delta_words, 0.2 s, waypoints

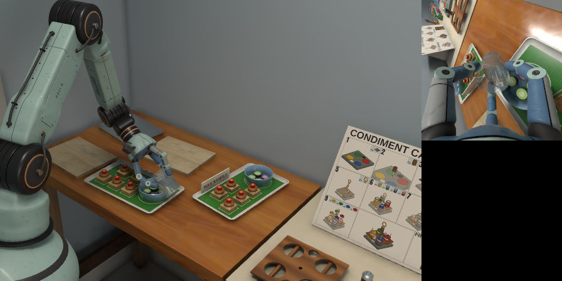R -122 781 1201, 63 60 -48, -48 80 37, 46, tips 0 -32 146, 28 18 146, -24 14 146. Base. Camera 1663, 1 48 88, 100 -3 0

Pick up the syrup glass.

R left 1 down 1 tipnear 1 tipright 1 close 15t500527489i465480481m530482482
